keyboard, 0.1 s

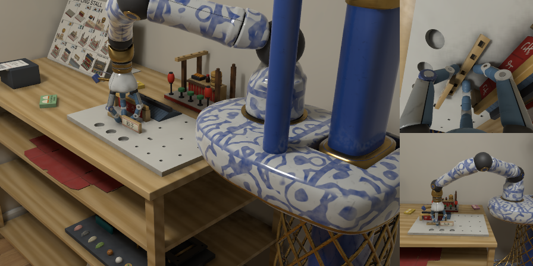R -225 615 1413, 0 100 0, 73 0 68, 31, tips 0 -24 147, 20 11 147, -21 12 147. Base. Camera 647, 1 43 90, 100 -1 0

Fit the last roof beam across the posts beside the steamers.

> d1
